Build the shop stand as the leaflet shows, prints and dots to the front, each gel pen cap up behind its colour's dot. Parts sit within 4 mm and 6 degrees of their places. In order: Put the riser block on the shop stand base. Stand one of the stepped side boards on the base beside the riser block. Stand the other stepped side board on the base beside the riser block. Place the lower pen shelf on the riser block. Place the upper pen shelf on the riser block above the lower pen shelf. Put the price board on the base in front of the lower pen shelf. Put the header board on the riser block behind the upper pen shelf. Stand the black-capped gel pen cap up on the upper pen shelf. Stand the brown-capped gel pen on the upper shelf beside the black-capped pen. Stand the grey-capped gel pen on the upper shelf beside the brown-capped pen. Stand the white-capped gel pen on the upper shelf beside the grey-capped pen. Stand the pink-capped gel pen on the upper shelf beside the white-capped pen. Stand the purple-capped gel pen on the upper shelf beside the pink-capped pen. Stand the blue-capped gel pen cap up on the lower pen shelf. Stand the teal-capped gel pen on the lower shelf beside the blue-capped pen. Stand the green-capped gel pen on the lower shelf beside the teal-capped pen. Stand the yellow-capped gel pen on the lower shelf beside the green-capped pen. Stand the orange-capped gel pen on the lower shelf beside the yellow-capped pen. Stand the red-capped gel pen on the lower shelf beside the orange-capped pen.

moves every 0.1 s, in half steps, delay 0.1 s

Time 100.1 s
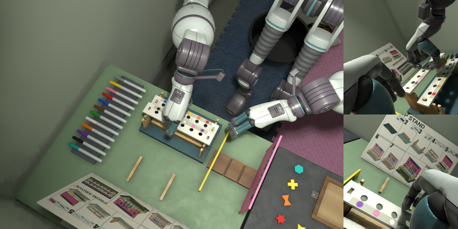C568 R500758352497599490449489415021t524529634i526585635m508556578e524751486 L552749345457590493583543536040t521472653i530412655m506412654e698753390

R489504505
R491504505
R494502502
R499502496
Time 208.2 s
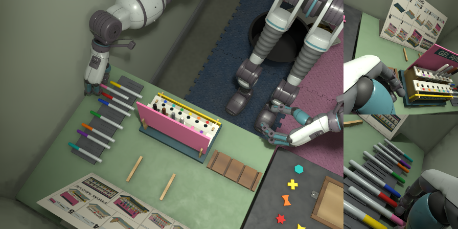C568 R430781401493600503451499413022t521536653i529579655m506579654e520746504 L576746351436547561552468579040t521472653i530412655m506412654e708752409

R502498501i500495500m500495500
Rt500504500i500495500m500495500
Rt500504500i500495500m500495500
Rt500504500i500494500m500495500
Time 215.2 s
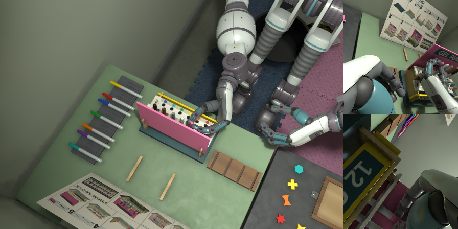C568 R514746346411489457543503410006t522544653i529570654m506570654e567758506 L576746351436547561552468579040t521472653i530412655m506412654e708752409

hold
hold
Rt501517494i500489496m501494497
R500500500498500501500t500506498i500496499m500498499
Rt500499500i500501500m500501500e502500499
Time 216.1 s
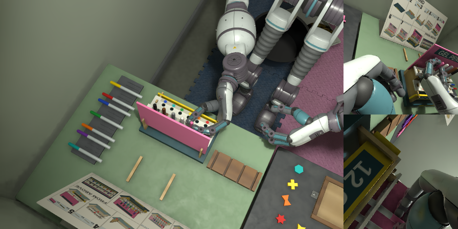C568 R514746346411488457543502410010t521542653i529573655m506572655e567758506 L576746351436547561552468579040t521472653i530412655m506412654e708752409

Rt500494500i500507500m500507500
Ri500506500
Rt500498500i500503500
R510498506
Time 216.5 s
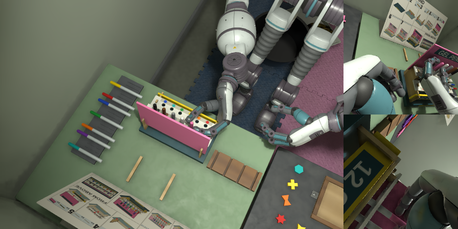C568 R514746346411488457543502410022t521537653i530579655m506579655e567758506 L576746351436547561552468579040t521472653i530412655m506412654e708752409

R524496512
R536492519
R537484523499502498500
R520470522498506492500
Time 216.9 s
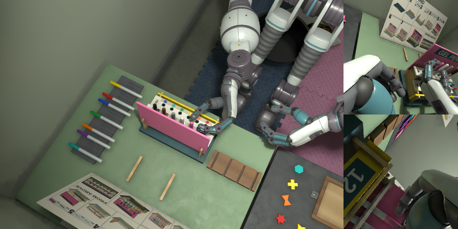C568 R519745349411488457543502410022t521537653i530579655m506579655e570758508 L576746351436547561552468579040t521472653i530412655m506412654e708752409

R499452521494510485500
R478432520490512480500
R469418523489514476500
R461404525488516472500
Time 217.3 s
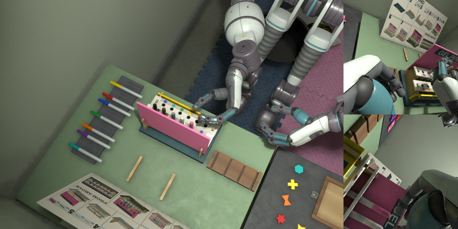C568 R519736353408495462538495408022t521537653i530579655m506579655e571757510 L576746351436547561552468579040t521472653i530412655m506412654e708752409

R457398524487518468500
R451404517488518464500
R446420506490514461500e446510428
R440438493492510461500e428506422
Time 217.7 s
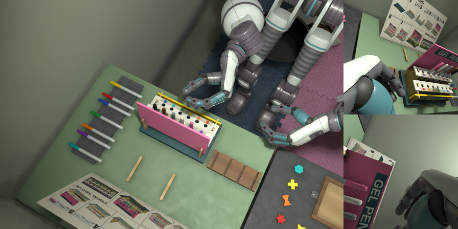C568 R509716359405516474523479405022t521537653i530579655m506580655e565759501 L576746351436547561552468579040t521472653i530412655m506412654e708752409

R435454482494506462500
R434470470496502460500
R434482462497498459500
R432494454499496459500
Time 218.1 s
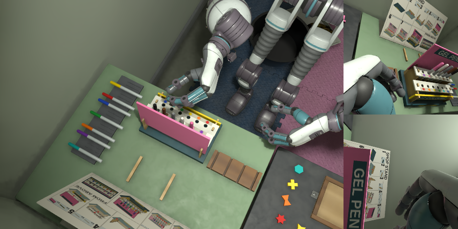C568 R497709355410537475514470405022t521537653i530579655m506580655e551759486 L576746351436547561552468579040t521472653i530412655m506412654e708752409

R430506448501494458500e416478433
R428516447499494459500e417474445
R426522447497494459500e431474452
R427532451497494459500e451480457
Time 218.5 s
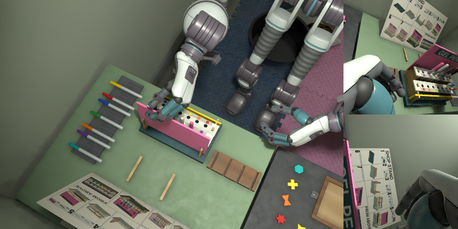C568 R483711344428563472507466406022t521537653i530579655m506580655e535755471 L576746351436547561552468579040t521472653i530412655m506412654e708752409

R426536455496496460500
R426546464494500460500
R424554471493502458500
R424564479491506459500
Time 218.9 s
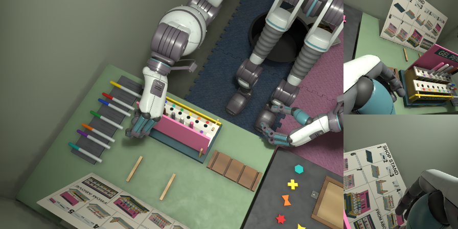C568 R469720335449580469498462407022t521537653i530579655m506580655e527752463 L576746351436547561552468579040t521472653i530412655m506412654e708752409

R424572487490508461500
R428580494488512464500
R430584502488514464500e517506493
R432592508489516466500
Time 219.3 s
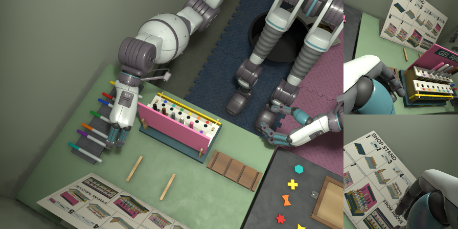C568 R455735333470589465482459411022t521537653i530579655m506580655e525751461 L576746351436547561552468579040t521472653i530412655m506412654e708752409

R432596510487518466500
R435596511489518466500
R443590511489516466500
R460578506490514470500
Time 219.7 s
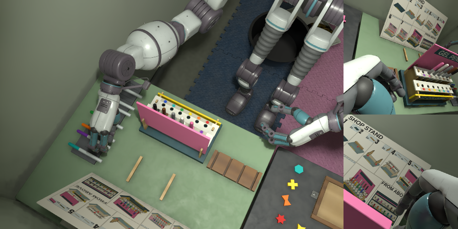C568 R443754334489591460462459417022t521537653i530579655m506580655e527751459 L576746351436547561552468579040t521472653i530412655m506412654e708752409

R478570502493512473500e500500500
R491558498495508474500e489498511
R499550498495506474500e490496509
R503540497494506479500
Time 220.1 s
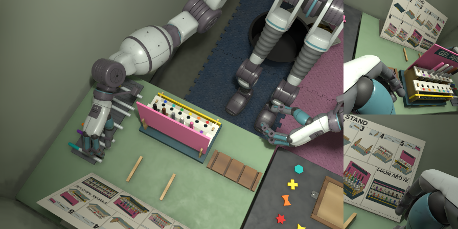C568 R439767334505589455449464422022t521537653i530579655m506580655e526751459 L576746351436547561552468579040t521472653i530412655m506412654e708752409

R505530497496504485500
R503518497
R502506499
R500500500500500500500
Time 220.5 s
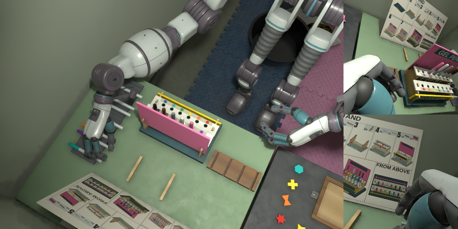C568 R440772333512587453444467424022t521537653i530579655m506580655e526751458 L576746351436547561552468579040t521472653i530412655m506412654e708752409

hold
hold
R504512499
R507524496
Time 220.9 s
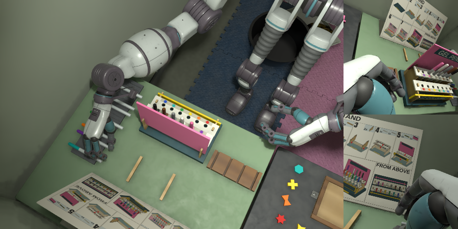C568 R440772334512587453444467424022t521537653i530579655m506580655e526751458 L576746351436547561552468579040t521472653i530412655m506412654e708752409

R504530499
R495520503
R482510511
R471504516
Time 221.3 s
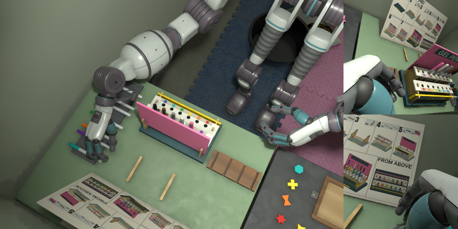C568 R440777334512587453444467424022t521537653i530579655m506580655e527751459 L576746351436547561552468579040t521472653i530412655m506412654e708752409

R464500520
R462500520
R468502519
R473500515
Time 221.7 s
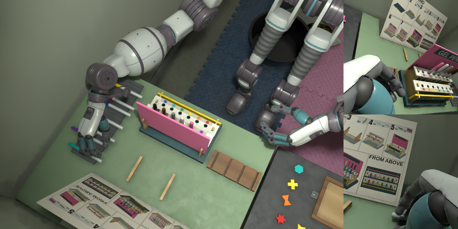C568 R433777338512587453444467424022t521537653i530579655m506580655e523749460 L576746351436547561552468579040t521472653i530412655m506412654e708752409

R482496509
R489492505
R491482505502500499500
R486472508504500501500
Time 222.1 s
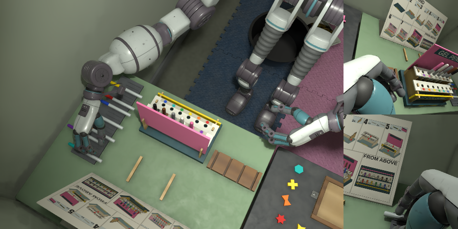C568 R430776339512587453444467424022t521537653i530579655m506580655e520748461 L576746351436547561552468579040t521472653i530412655m506412654e708752409

R477474514512500505500
R471488522519498507500
R462498527525498510500
R456504530530498511500e458476499
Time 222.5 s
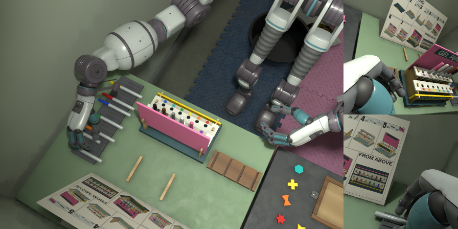C568 R426772342510591460445471422022t521537653i530579655m506580655e515746462 L576746351436547561552468579040t521472653i530412655m506412654e708752409

R451504534533496514500e454472498
R452506536535496514500
R449504534533496514500
R454506531530498513500
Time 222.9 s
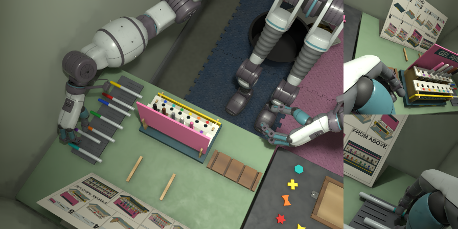C568 R416774350502598480448484416022t521537653i530579655m506580655e506740462 L576746351436547561552468579040t521472653i530412655m506412654e708752409

R462508527526498512500
R470510520521498509500
R481518513514498507500
R488524509509500504500
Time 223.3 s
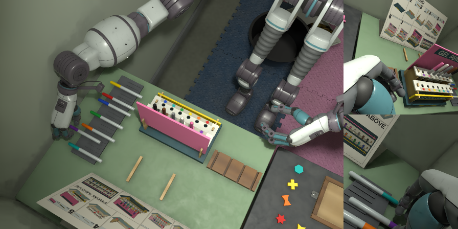C568 R408775357495600499451497413022t521537653i530579655m506580655e499735462 L576746351436547561552468579040t521472653i530412655m506412654e708752409

R495526505
R498522501
hold
R500506500
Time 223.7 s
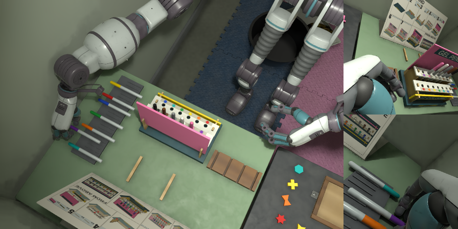C568 R406780358494600503451499413022t521537653i530579655m506580655e499735461 L576746351436547561552468579040t521472653i530412655m506412654e708752409

hold
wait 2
Rt500504500i500496500m500496500
R501500502t500505500i500495500m500494500
Rt500505500i500494500m500494500
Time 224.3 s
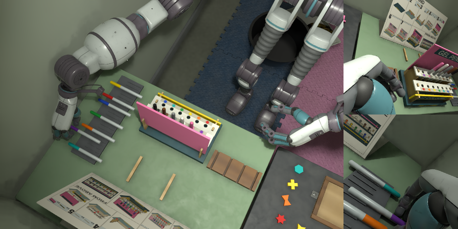C568 R406781358494600503451499413018t521539653i529577655m506577655e499735461 L576746351436547561552468579040t521472653i530412655m506412654e708752409

Rt500504500i500494500m500494500
Rt500504500i500494500m500494500
Rt500499500i500499500m500494500
Rt501508497i500494497m500498498
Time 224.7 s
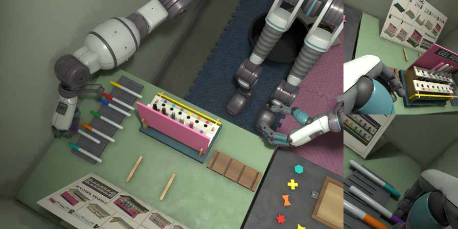C568 R406781358494600503451499413009t521542654i530571655m506571655e499735461 L576746351436547561552468579040t521472653i530412655m506412654e708752409

Rt502518494i500489496m500496497
Rt502525491i500486494m501495496
R500498500t502523492m501493497
R500488500i499485494
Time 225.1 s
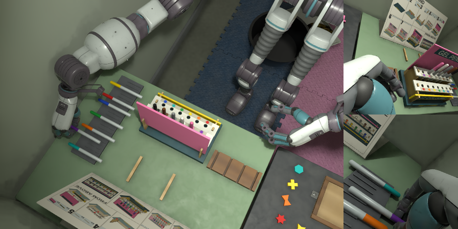C568 R406781358494600503451499413006t522544653i530570654m506571654e499735461 L576746351436547561552468579040t521472653i530412655m506412654e708752409

R502476499
R501462498501500502500m500492496
R505452497501498504500
R516440490499496513500
